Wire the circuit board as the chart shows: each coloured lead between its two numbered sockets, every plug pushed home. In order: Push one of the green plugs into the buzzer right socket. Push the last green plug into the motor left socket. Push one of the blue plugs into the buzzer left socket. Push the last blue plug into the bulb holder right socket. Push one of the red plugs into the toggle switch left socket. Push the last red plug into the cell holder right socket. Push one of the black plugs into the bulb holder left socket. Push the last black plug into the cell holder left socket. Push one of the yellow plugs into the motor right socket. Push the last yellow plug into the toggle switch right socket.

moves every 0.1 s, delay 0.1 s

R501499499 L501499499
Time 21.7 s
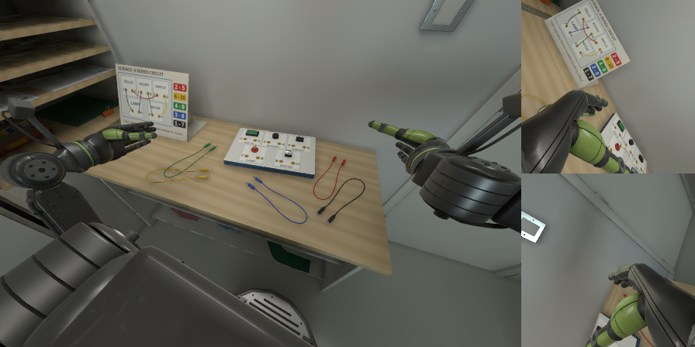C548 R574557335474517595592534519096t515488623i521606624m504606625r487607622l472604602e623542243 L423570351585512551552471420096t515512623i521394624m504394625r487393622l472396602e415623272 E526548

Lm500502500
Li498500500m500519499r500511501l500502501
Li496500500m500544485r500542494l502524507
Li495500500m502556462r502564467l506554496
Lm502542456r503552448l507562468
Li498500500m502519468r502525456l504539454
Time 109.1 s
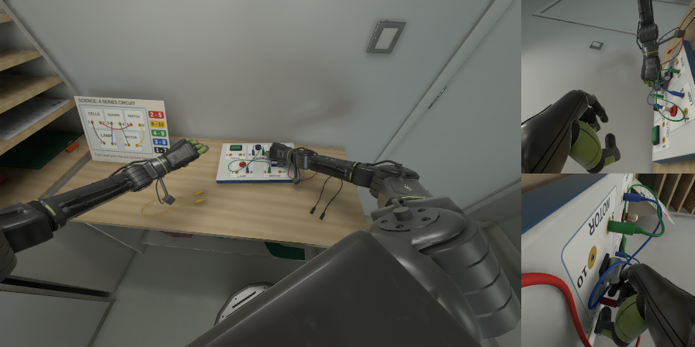C550 R518651411505553584400496508013t518527607i517567608m506543570r490540565l479540556e585593317 L442613370520554581419556483010t518471606i518435607m507457574r490460567l479461560e394566263 E471550

Rr500500502
R499496498r500500501
R499487493500501501500t500501500i500499500l500500501
R499476488500502503500
R500465484500504506500
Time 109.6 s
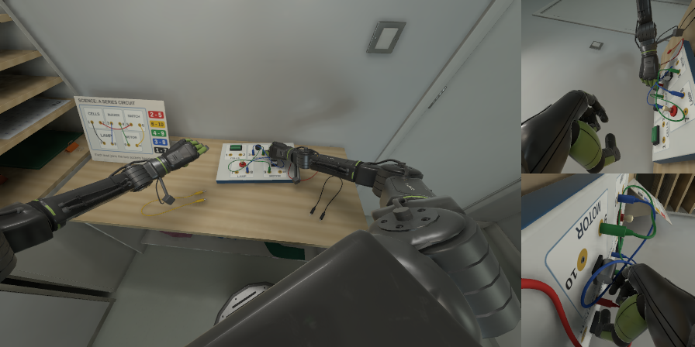C550 R518646409505553584401494510013t518527606i517567607m506543574r490540566l478540558e588590316 L442613370520554581419556483010t518471606i518435607m507457574r490460567l479461560e394566263 E471550

R499457482499507510500l500499501
R499456482498511517500e518494488
R499458484498516523500e513506483
R498469484498520528500
R499481484497522530500
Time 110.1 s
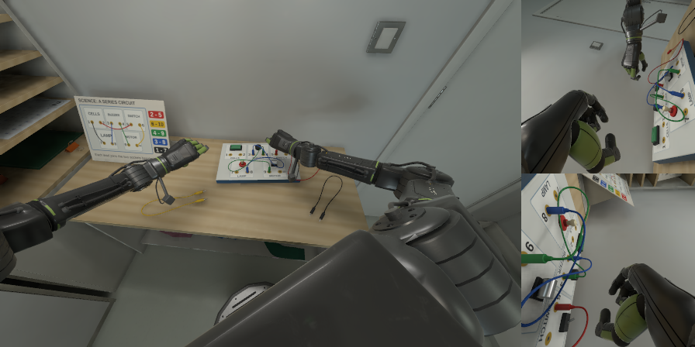C550 R517625400505558581414461533013t518527607i517567607m506543574r490540566l478539559e596591308 L442613370520554582419556483010t518471606i518435607m507457574r490460567l479461560e394566263 E471550

R501490484497521528500
R501491486498520525500t500501500
R500490488499517520500t500504499i501496499m500500499r500500499l501500500
R500489490499513515500t500502500i500497500m499500500r499500500
R500491493499509510500t500505498i501495498m500500499r500500499l501500499
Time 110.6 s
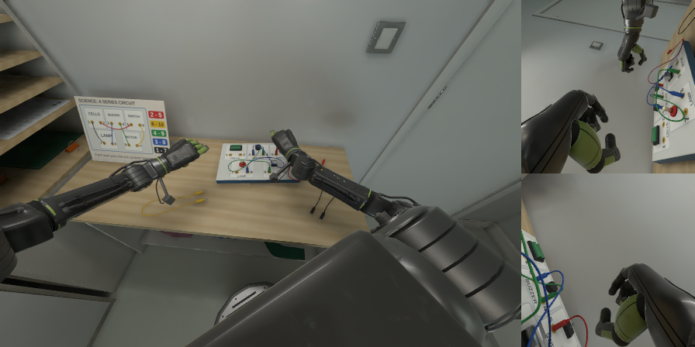C550 R518620393504564577451434557009t518530606i518565607m506543574r490540566l479539559e590608296 L442613370520554581419556483010t518471606i518435607m507457574r490460567l479461560e394566264 E471550

R499493495500506506500t500499500i500500501m500500501r500500501l500500501
Rt500503499i501496499m500500499r500500499l500500499
Rt500497501i500501501m500500501r500500501l500500501
R500499499500500500500t500499501
Ri499502501
hold
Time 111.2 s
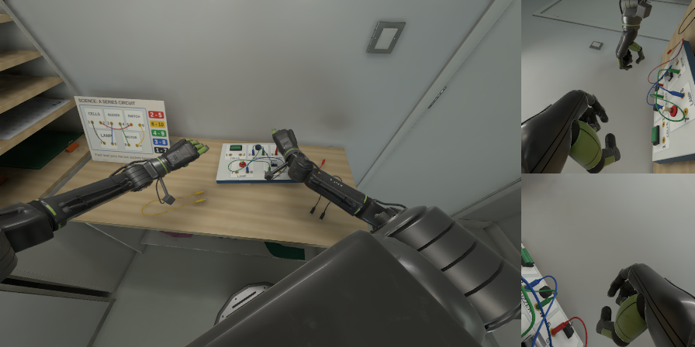C550 R518619393505564576458432560009t518530606i518564607m506543574r490540567l479539560e588611295 L443613370520554581419556483010t518471606i518435607m507457574r490460567l479461560e394566263 E471550

R503496502500502502500
R510488512501508507500e493502505
R520479525501516514500e484507509
R532472536501523523500e473512511
R543470539501529531500e463514513
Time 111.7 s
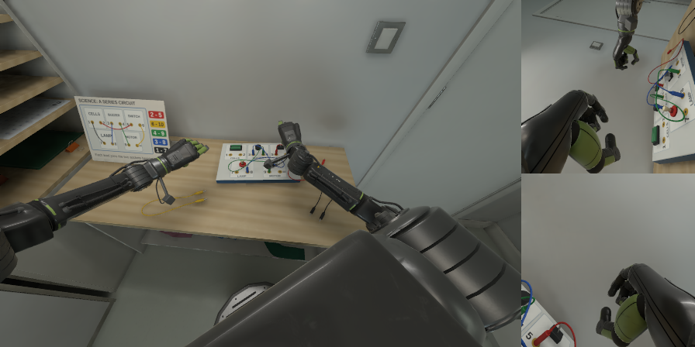C550 R526611403507565575487426566009t518530607i518564608m506543575r490540567l479539560e581614298 L442613370520554581419556483010t518471606i518435607m507457574r490460567l479461560e394566264 E471550

R552473537500535538500e454513516
R556484532498539545500
R554500522497541550500
R548517510496544550500
R547529497496547542500e438495519
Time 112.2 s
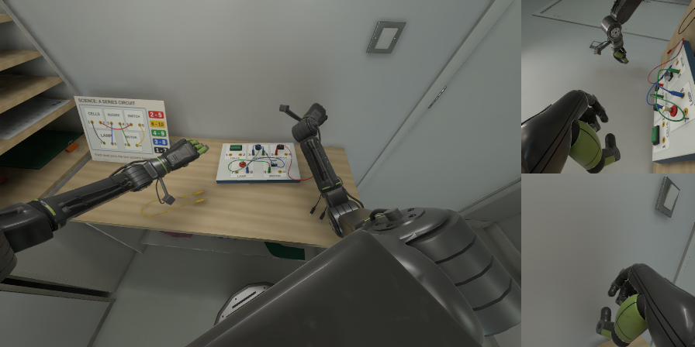C550 R554608417500573568582461542009t518530607i518564608m506543575r490540567l479539560e554618307 L442613370520554581419556483010t518471606i518435607m507457574r490460567l479461560e394566263 E471550

R544534485496547530500e445491515
R535536475496544520500e454489511
R521534470495539513500e461488509
R509531470495533509500e467488508
R501524474495526506500e473489507
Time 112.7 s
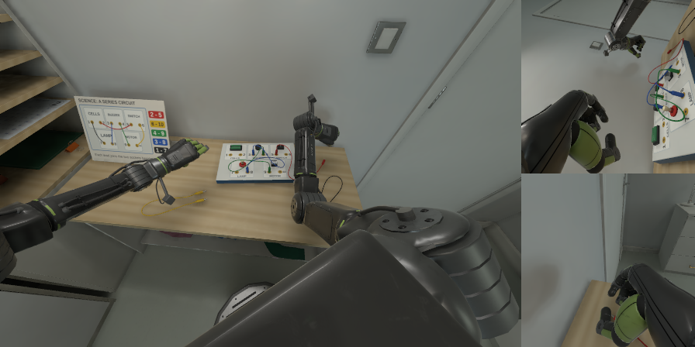C550 R570626407516580558597497477009t518530607i518564608m506543575r490540567l479539560e534614311 L443613370520554581419556483010t518471606i518435607m507457574r490460567l479461560e394566263 E471550

R497517479495519504500e481490505
R496510486497511502500e488493504
R498503493499505500500
hold
hold
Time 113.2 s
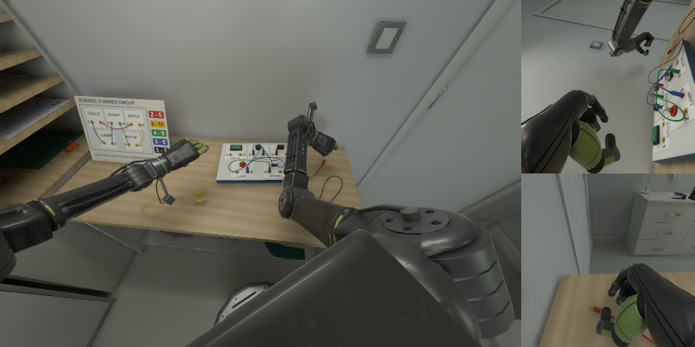C550 R570633399525584549589500455009t518530607i518564608m506543575r490540567l479539560e525611312 L443613370520554581419556483010t518471606i518435607m507457574r490460567l479461560e394566263 E471550

R500505499
R500512498
R500519498
R500523498
R500524498
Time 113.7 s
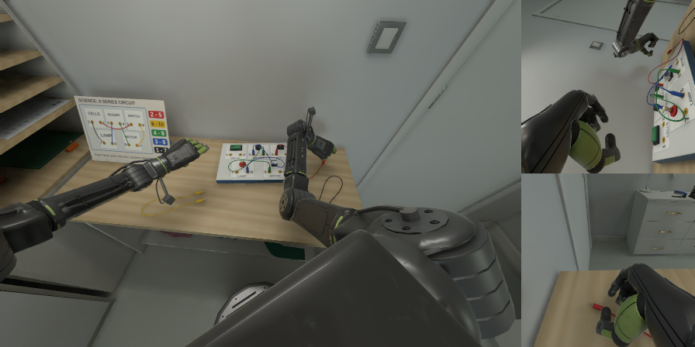C550 R570641399525584549589500455009t518530607i518564608m506543575r490540567l479539560e526612311 L443613370520554581419556483010t518471606i518435607m507457574r490460567l479461560e394566263 E471550

R500522498
R500518499500500501500
R500515498
R500509499500500500500
R500505498
